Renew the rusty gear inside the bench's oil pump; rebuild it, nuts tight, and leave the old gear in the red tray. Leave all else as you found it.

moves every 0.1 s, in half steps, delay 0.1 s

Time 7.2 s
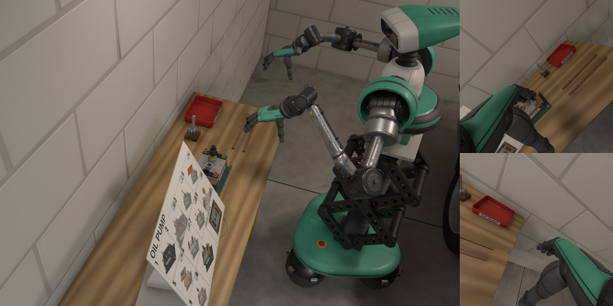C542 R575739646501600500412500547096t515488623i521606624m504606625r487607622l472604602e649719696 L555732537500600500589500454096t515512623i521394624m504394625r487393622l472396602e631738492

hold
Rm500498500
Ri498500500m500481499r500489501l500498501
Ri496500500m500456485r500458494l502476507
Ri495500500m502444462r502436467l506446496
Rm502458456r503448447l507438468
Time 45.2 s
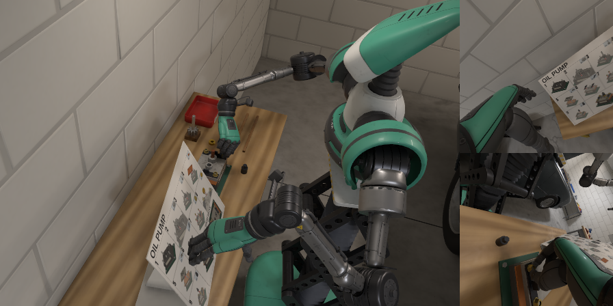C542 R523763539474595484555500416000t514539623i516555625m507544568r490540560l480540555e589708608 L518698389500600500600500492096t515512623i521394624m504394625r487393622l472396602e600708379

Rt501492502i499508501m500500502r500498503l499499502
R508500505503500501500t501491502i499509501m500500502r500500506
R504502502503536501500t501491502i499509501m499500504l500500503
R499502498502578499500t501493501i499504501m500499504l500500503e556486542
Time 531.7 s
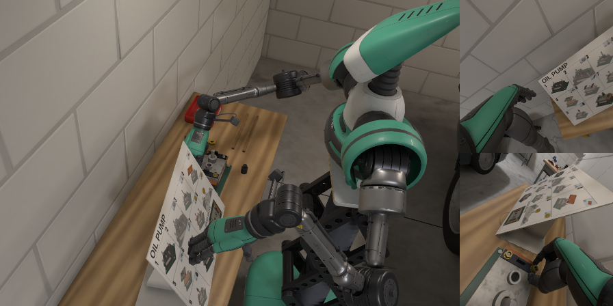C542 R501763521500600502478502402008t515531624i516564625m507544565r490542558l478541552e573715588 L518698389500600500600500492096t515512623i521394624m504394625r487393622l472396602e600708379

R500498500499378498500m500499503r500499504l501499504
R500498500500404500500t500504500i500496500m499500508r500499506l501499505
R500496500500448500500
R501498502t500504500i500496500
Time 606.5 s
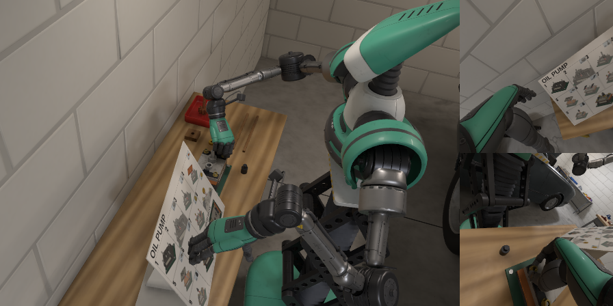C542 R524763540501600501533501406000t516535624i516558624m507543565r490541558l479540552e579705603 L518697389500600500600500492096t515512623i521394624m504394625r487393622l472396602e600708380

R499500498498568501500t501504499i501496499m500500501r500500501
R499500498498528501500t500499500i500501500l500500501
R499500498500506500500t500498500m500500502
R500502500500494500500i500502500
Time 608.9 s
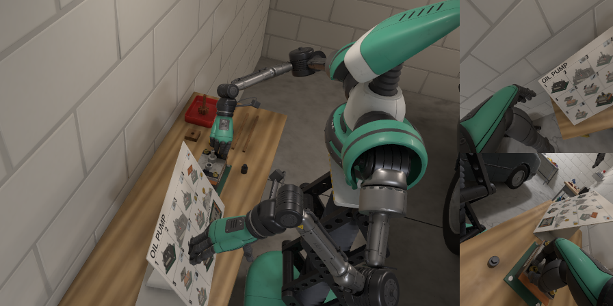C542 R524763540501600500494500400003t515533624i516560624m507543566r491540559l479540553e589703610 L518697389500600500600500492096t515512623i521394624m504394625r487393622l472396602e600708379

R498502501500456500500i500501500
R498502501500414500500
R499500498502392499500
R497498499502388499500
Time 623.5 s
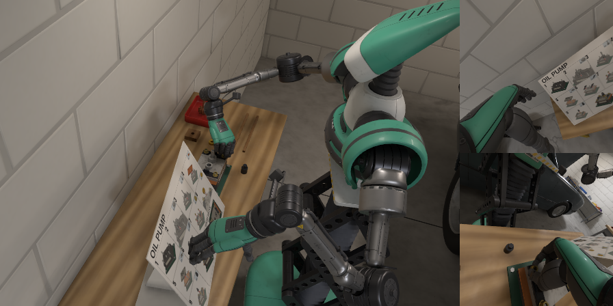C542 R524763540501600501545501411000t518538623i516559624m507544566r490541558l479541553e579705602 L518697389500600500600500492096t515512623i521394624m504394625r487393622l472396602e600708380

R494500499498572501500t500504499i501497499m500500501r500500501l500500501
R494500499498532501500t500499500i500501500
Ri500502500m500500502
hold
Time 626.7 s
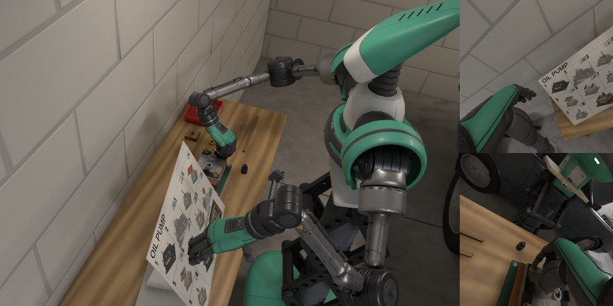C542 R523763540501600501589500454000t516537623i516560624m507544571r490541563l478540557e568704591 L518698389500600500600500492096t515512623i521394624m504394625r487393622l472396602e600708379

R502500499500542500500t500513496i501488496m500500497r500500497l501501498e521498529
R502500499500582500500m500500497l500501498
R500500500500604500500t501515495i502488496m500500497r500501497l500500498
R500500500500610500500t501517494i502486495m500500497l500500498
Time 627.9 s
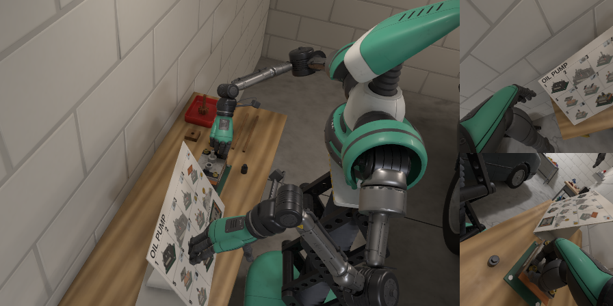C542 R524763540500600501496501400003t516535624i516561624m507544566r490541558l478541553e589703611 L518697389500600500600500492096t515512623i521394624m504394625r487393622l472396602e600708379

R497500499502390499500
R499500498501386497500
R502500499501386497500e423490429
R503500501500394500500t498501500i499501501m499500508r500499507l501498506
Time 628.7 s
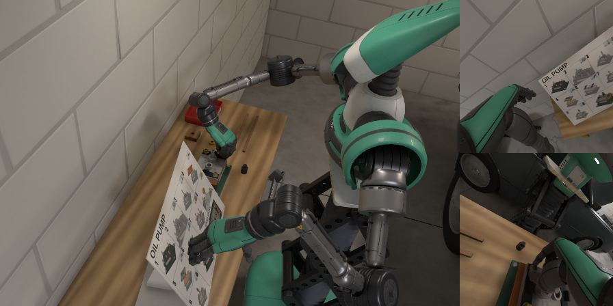C542 R523763540501600501589500454000t516537623i516561624m506543571r490541563l479540557e568703591 L518698389500600500600500492096t515512623i521394624m504394625r487393622l472396602e600708379

R502500499500542500500t501517494m500500497r500500497l501501498
R503500501500582500500m500500497l501501498
R501500502500604500500m500500497r500500497l500500498
R500500500500610500500m500500497r500501497l500500498e574500569
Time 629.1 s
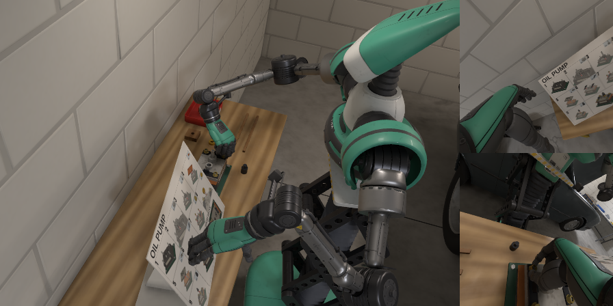C542 R523763540501600501566501425000t515538623i517560624m506543567r490541559l479541554e572705596 L518698389500600500600500492096t515512623i521394624m504394625r487393622l472396602e600708380

R499500498498612501500
R499500498498604501500t502513495i501489496
R498500497498568501500t501505499i500496499m500500501r500499501
R498500497498530501500t500499500i500501500l500500501
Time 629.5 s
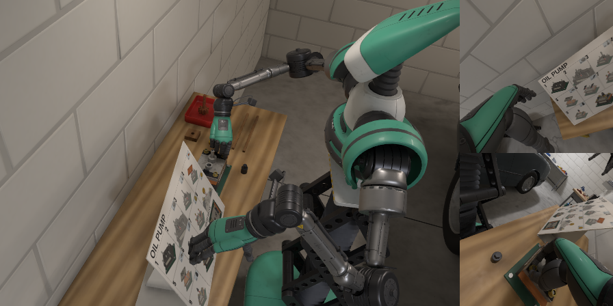C542 R524763540501600501499501400000t515537624i517560624m506543565r490541557l479541552e587704608 L518697389500600500600500492096t515512623i521394624m504394625r487393622l472396602e600708380

Ri500502500
Rt500500499
hold
Ri500499500
Ri500498500r500501501
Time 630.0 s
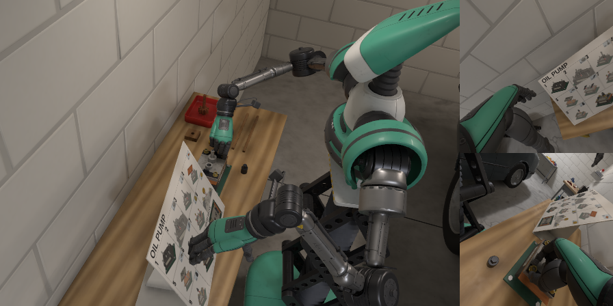C542 R524763540500600500492500400003t515534624i517562624m506543566r490540558l478541553e590704611 L518698389500600500600500492096t515512623i521394624m504394625r487393622l472396602e600708380

Rt500502500i500497500
R497500499502492499500i500498500
R497500499502454499500
R499500498502412499500t500502499r500501502
R499500498501388497500t500502499
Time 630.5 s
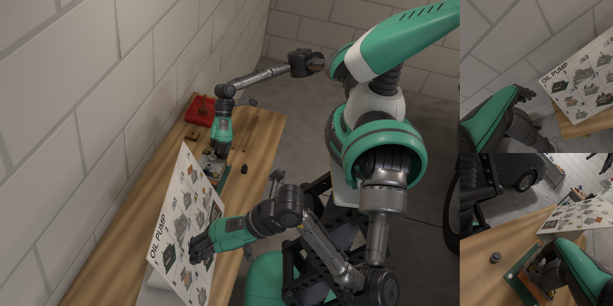C542 R524763540500600501511501401002t515535624i517561625m506543566r491541558l478541553e588704609 L518697389500600500600500492096t515512623i521394624m504394625r487393622l472396602e600708380

R499500498501382497500i500497499r500500501e414496430
R500500500500380500500r500500499
R501500502500388500500t498501500i499498500m500500508r500499506l500499506
R500498500501426497500t499507498i500492498m500500506r499499505l500499505
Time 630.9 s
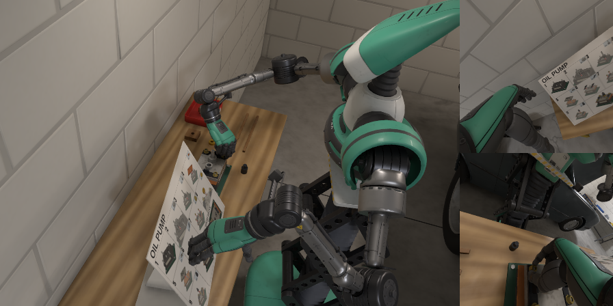C542 R524763540500600500579500439002t517535623i516561625m506543566r491541559l478540553e572704596 L518698389500600500600500492096t515512623i521394624m504394625r487393622l472396602e600708379

Rt500514496i502485495m500501502r499500501l500500501
R500500500t500518493i503483493m500500497l501501498
R500500500500506500500i503483494
R501500497500542500500t499517494m500500497r500500497l501501498
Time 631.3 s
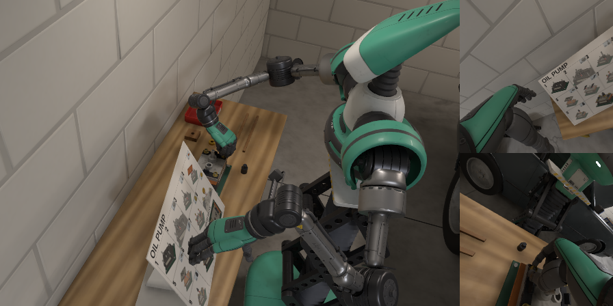C542 R524763541501600501590500457000t517537623i517559624m507543569r490541562l479540556e567704590 L518698389500600500600500492096t515512623i521394624m504394625r487393622l472396602e600708379

R499498496500582500500i502484494m500500497l500500498e543506548
R498500497500604500500m500500497r500501497l500500498
R497500495498610501500i502485494m500500497r500501497l500500498
R495500496498612501500
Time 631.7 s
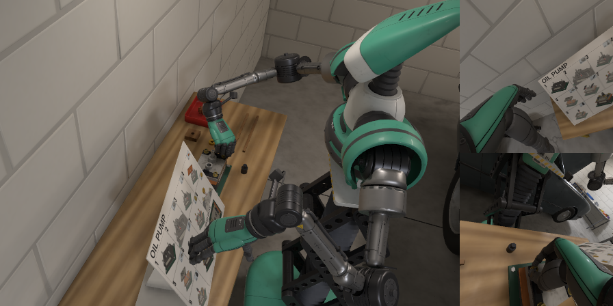C542 R524763541501600502553501416000t517538623i516558624m507543566r490541559l478541554e575705599 L518697389500600500600500492096t515512623i521394624m504394625r487393622l472396602e600708380

R495500496498606501500t499512496i502489496e573488560
R495500496498570501500t500504499i500497499m500500501r500500501
R493500497498530501500t500500499i499501500l500500501
Rt500500499i499502500
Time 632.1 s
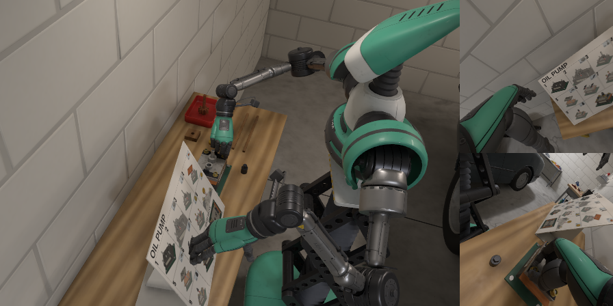C542 R524763540501600501496501400000t517536624i517557624m507543565r490541558l478541552e588703610 L518697389500600500600500492096t515512623i521394624m504394625r487393622l472396602e600708379

R494500499501494502500t500500499i499503500
R496500501501456502500t499500500
R496500501500414500500
R496500501499390498500i500501500
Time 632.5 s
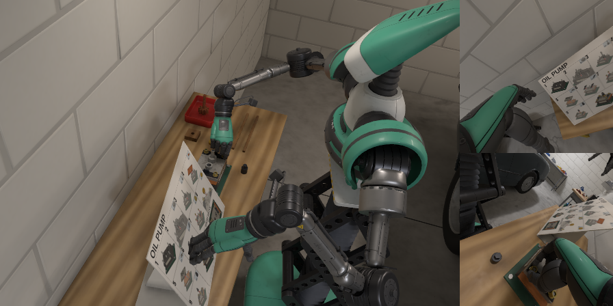C542 R524763540500600501514501401003t518534624i516561624m507544565r490541558l478541553e587704609 L518697389500600500600500492096t515512623i521394624m504394625r487393622l472396602e600708379

R497498499499386498500
R500498500500386500500
R502498499500394500500t496502499i499500500m499500509r500499507l501498506e434484435
R499496498502430499500t495509497i500493498m500500507r500499506l501499505
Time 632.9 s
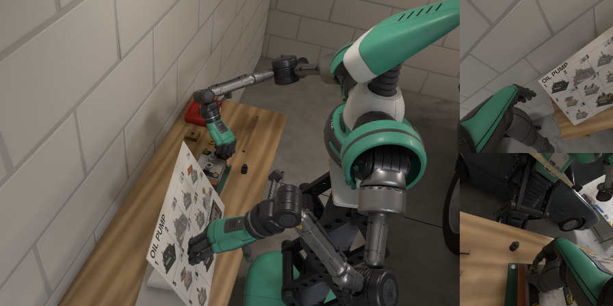C542 R524763540500600500579500438005t521533624i516563625m507543566r490541559l478541553e572705596 L518698389500600500600500492096t515512623i521394624m504394625r487393622l472396602e600708379

R498496497t495516495i502486496m500501502r500500502l501500501
Rt496518494i503484495m500500497r500500497
R499496496498504501500t495516494m500500497r500500497
R498498497498534501500t496512496i502486495m500500497r500500497l500500498
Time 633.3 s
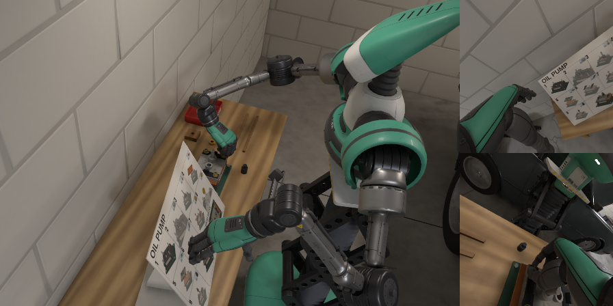C542 R524763541501600501589500455000t522541622i517558624m506544569r490540562l479540556e567703591 L518697389500600500600500492096t515512623i521394624m504394625r487393622l472396602e600708379

R497498495500566500500m500500497r500500497l500500498
R496498493500586500500t496513496m500500497l500501498
R494498494498594501500t495511496i501486495m500500497r500501497l500501498
R494498494498596501500
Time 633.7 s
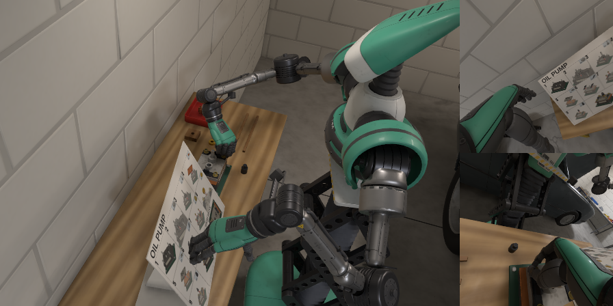C542 R525763541501600502560501420000t522543622i517556624m507544566r490540559l478541553e574705598 L518697389500600500600500492096t515512623i521394624m504394625r487393622l472396602e600708379

R491498494498590501500t496509496i501490496l500500499e560492552
R491498497498558501500t499503499i501497499m500500501r500499501
R490498499499524503500t500500499i501501500l500500501
R489498502499506503500t499498500i500503500
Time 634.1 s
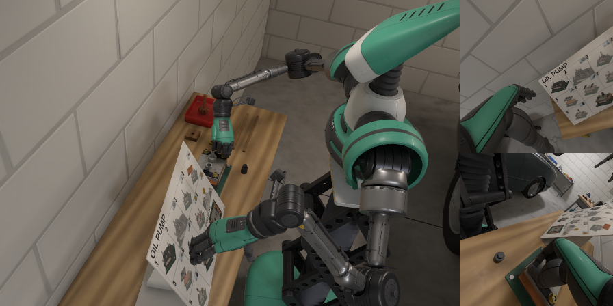C542 R525763540502600501513501401000t524544622i517555624m507544565r490541558l478541552e585704607 L518697389500600500600500492096t515512623i521394624m504394625r487393622l472396602e600708379

Rt498496501i500503500
Rt497496501i500503500
Rt496495501
Rt495495501i500501500
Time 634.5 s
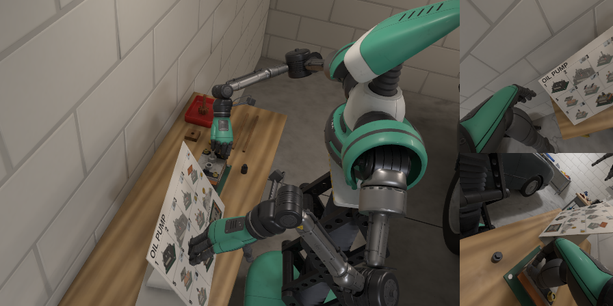C542 R524763540501600501511500401000t526543621i517560624m507544565r490540558l478541553e586704608 L518698389500600500600500492096t515512623i521394624m504394625r487393622l472396602e600708379

Rt494496501
R497500499500496500500t494497501
R497500499500478500500t494498501
R496500501500454500500
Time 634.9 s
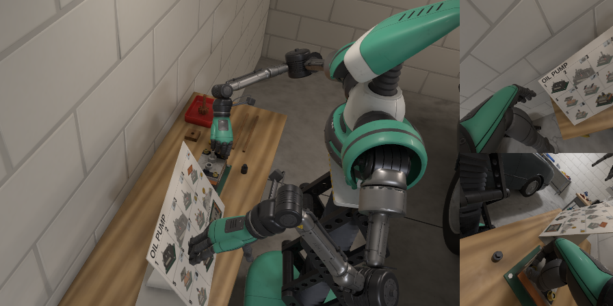C542 R524763540501600500513500401000t523538623i517560624m507544565r490540558l478541553e586704608 L518698389500600500600500492096t515512623i521394624m504394625r487393622l472396602e600708380

R497500502500430500500t496501500i500498500
R497500499500414500500
R498500501500410500500t497503499
R498500501502418499500t493500500i499501500m500500509r500500508l501498506
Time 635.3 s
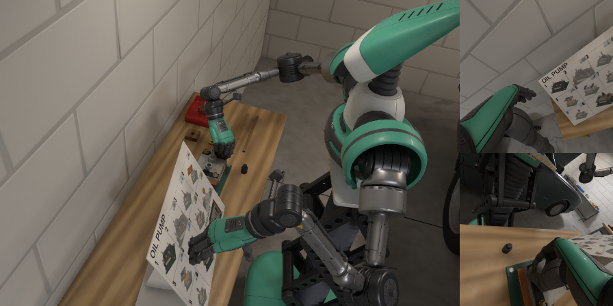C542 R523763540500600500558500419001t520536623i517561625m507544565r490540558l478541553e577705601 L518698389500600500600500492096t515512623i521394624m504394625r487393622l472396602e600708380

R501498502502448499500t496507498i500494498m500500507r500500506l501498505
Rt498513496i501486495m500500502r500501502l501499501
Rt501517494i503483494m500500497r500500497
R500500500500506500500t501510497i502489497r500500497
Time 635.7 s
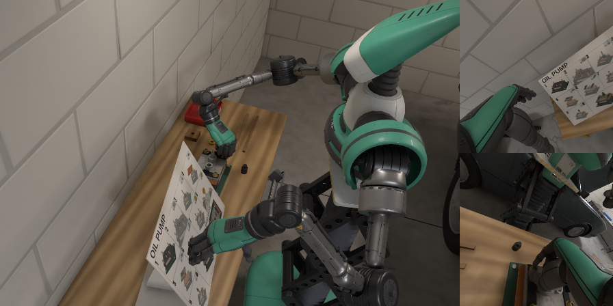C542 R524763540501600501579500439000t517537623i516561624m507544571r490540563l479539557e571705594 L518698389500600500600500492096t515512623i521394624m504394625r487393622l472396602e600708380

R499500498500538500500t501512496i502488496m500500497r500500497l501501498e521498525
R498500497500572500500t501513495i501488495m500500497r500500497l501501498
R499500498500592500500t500515494i501485494m500500497l500501498
R499500498498592501500t500512496i501489496r500500498
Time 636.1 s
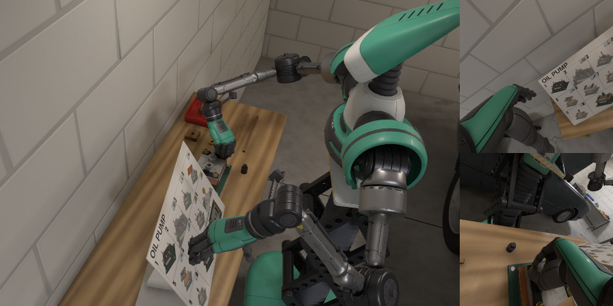C542 R524763540501600501555501417000t519538623i517559624m507543567r490540559l479540554e575705598 L518698389500600500600500492096t515512623i521394624m504394625r487393622l472396602e600708380

R497500499498562501500t499504499i501497499m500500501r500500501l500500501
Rt499499500i501501500m500500502
R494500499500506500500t499498500i500502500
R494500499500502500500
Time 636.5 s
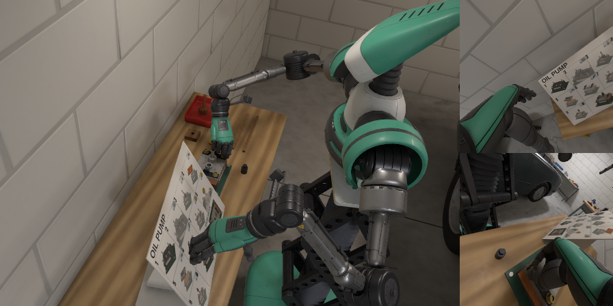C542 R524763540501600501523501403000t520537624i517560624m507543567r491540560l479540554e584705606 L518697389500600500600500492096t515512623i521394624m504394625r487393622l472396602e600708380

hold
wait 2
R500500500i501500501
Rt498501500
R500500500500496500500t498502499
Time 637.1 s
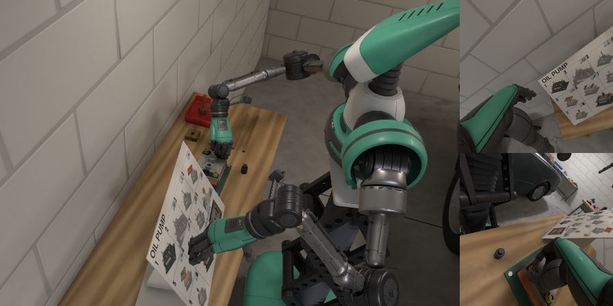C542 R524763540501600501522501402003t520535624i517562625m507543568r491540560l479540554e584705606 L518698389500600500600500492096t515512623i521394624m504394625r487393622l472396602e600708380

R500498500500476500500
R502498499500452500500
R502498499500432500500i500499499e453496464
R502500499500426500500t496500500i498498499m499500506r499500506l500499505
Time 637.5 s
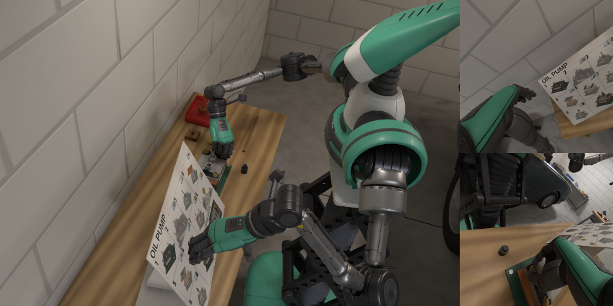C542 R524763540501600501542500409003t519535623i517562625m507543568r491540560l479540555e581705603 L518698389500600500600500492096t515512623i521394624m504394625r487393622l472396602e600708380

R502498499500450500500t497507498i499491497m499500504r499500504l500499503
R502498499t499514495i501485495m500501500r500501500l500500501
Rt501517494i503484494m500500497r500500497l501500497
R503500501500506500500m500500497r500500497
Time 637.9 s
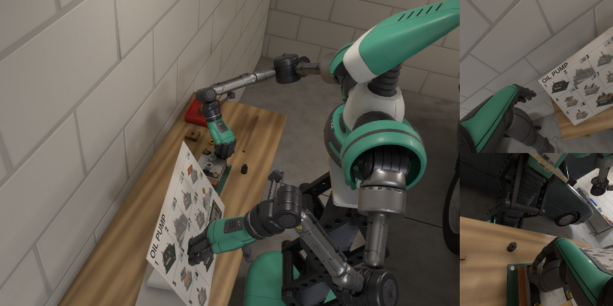C542 R524763540501600500566500425000t516536623i516559624m506544570r490541563l479540557e574705598 L518698389500600500600500492096t515512623i521394624m504394625r487393622l472396602e600708379

R502500499500538500500i502486495m500500497r500500497l501501498
R502500499500572500500m500500497l500500498
R503500501500594500500m500500497r500501497l500500498
R503498501500592500500t502513496i502490497l500500499e564488554
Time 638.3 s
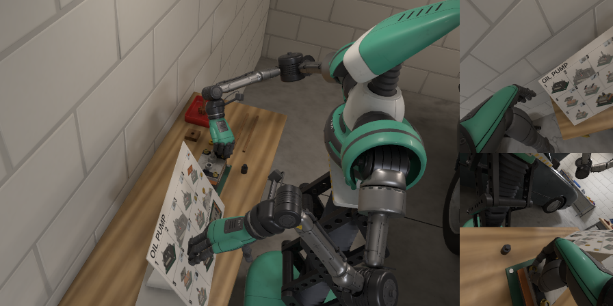C542 R524763540501600501538501408000t516536623i516558624m506544567r490540560l479540554e579705602 L518698389500600500600500492096t515512623i521394624m504394625r487393622l472396602e600708379

R500498500498560501500t501504499i501496499m500500501r500500501
R499500498498526501500t501499500i500500499l500500501
Rt502499500i500501500
R500500500500502500500
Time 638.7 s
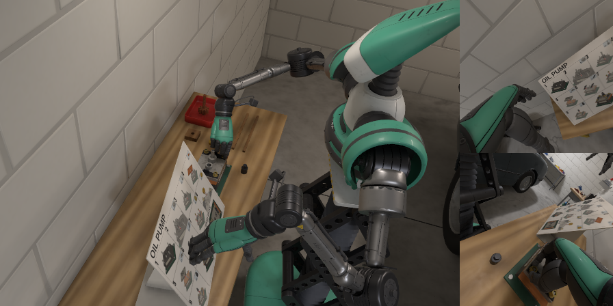C542 R524763540500600500503500400003t514534624i516559624m506544567r490540560l479540554e588704609 L518698389500600500600500492096t515512623i521394624m504394625r487393622l472396602e600708379

hold
hold
hold
R498500501500466500500
R498500501500430500500t501502499
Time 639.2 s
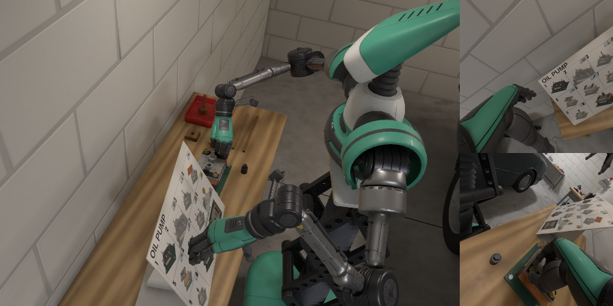C542 R524763540500600500502500400004t515533624i516561624m506544567r490541560l478540554e588704610 L518698389500600500600500492096t515512623i521394624m504394625r487393622l472396602e600708379

R497500499500400500500
R497500499502386499500t500501500i500498499
R499500498502382499500
R500498500502392499500t499499501i499500500m500500507r500500506l501499505e432484432
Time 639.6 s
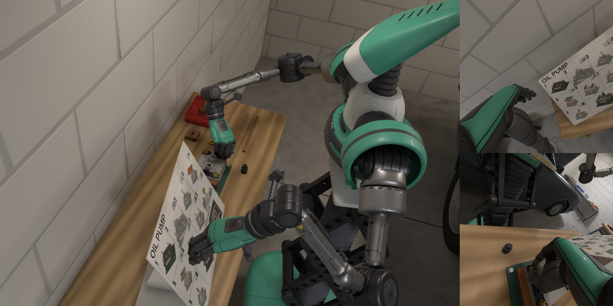C542 R524763540500600500560500420003t516535623i516561625m506544567r490541560l478540554e576705599 L518698389500600500600500492096t515512623i521394624m504394625r487393622l472396602e600708379

R500498500502430499500t499506498i501493498m500500505r500500504l501499504
R500500500t500514495i502486495m500500501r500501500l500500501
Rt500516494i503484494m500500497r500500497l501500497
R500500500500508500500t500513495i502488496m500500497r500500497
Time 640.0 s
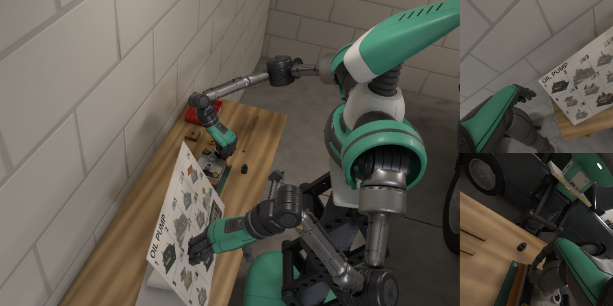C542 R524763540501600500592499460001t517535623i516559624m507544572r490541564l479539558e567703590 L518698389500600500600500492096t515512623i521394624m504394625r487393622l472396602e600708379

R500500500500540500500t499507498i500495499m500500497r500500497l501501498
R502500499500574500500t499505499i500497499m500500497l500500498
R502500499500592500500i500496499m500500497r500500497l500500498
R502500499500592500500t500505499r500500498l500500499
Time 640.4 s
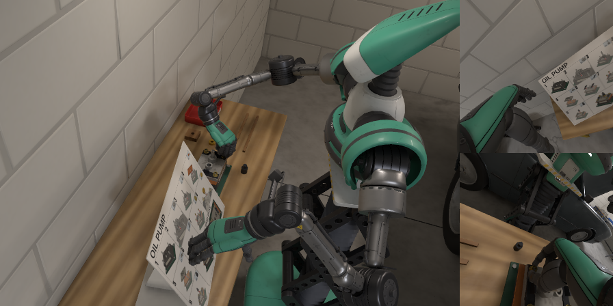C542 R524763540501600501578500438001t516535623i516559624m507544568r490541560l479540554e571704594 L518698389500600500600500492096t515512623i521394624m504394625r487393622l472396602e600708380

R499500498500560500500t500502499i500499500m500500501r500500501e541498540
R499500498500526500500t501500500i500501500m500500502l500500501
Rt501499500
R497500499500502500500
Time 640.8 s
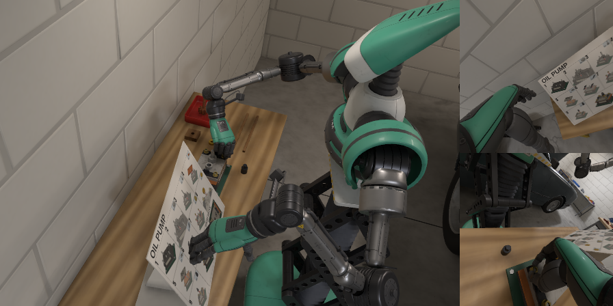C542 R524763540501600501544500410002t516534624i516560625m507544567r491541559l479540553e579705602 L518697389500600500600500492096t515512623i521394624m504394625r487393622l472396602e600708379

hold
hold
Rt499501499
hold
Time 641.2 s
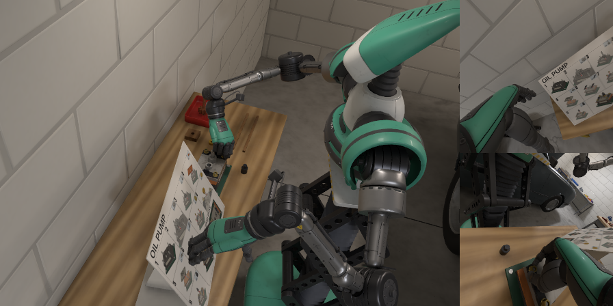C542 R524763540501600501543500410003t517534624i516561624m507544568r491541560l479539554e579705603 L518698389500600500600500492096t515512623i521394624m504394625r487393622l472396602e600708379

R500500500500494500500
R501500502500464500500
R501498502500432500500
R500498500500406500500
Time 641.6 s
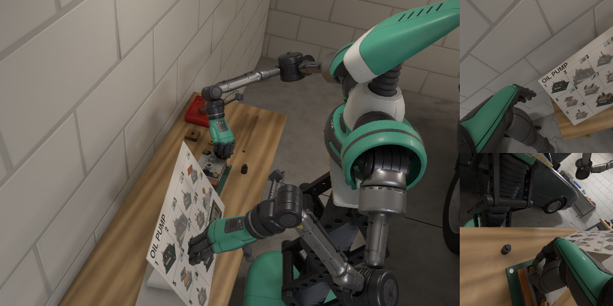C542 R524763540501600501551500414003t516534623i516561624m507544568r491541560l479539554e577705601 L518698389500600500600500492096t515512623i521394624m504394625r487393622l472396602e600708379

R499498498500400500500t499496502i499504501m499500506r499500506l500500505
R499500498500432500500t499503500i499497499r499500505
Rt500511497i501489497m500500501r500500502l500500502
Rt500517494i503482494m500500497r500500497l501500497
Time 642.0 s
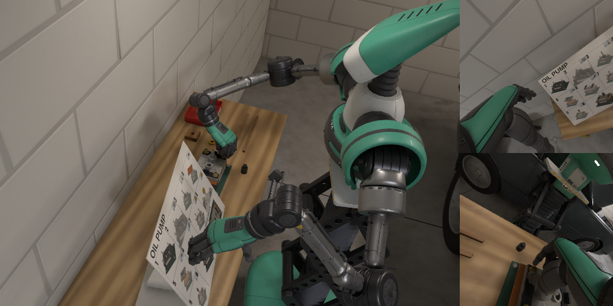C542 R524763540501600500591499458005t517533624i516563625m506543572r490540564l479539558e568704591 L518698389500600500600500492096t515512623i521394624m504394625r487393622l472396602e600708379

R503500501500506500500t500513495i502488496l501501497
R502500499500538500500t500508498i501494499m500500497r500500497l501501498e518498524
R502500499500574500500t500506498i500497499m500500497r500500497l500501498
R503500501500594500500t500507498i500495499m500500497l500500498
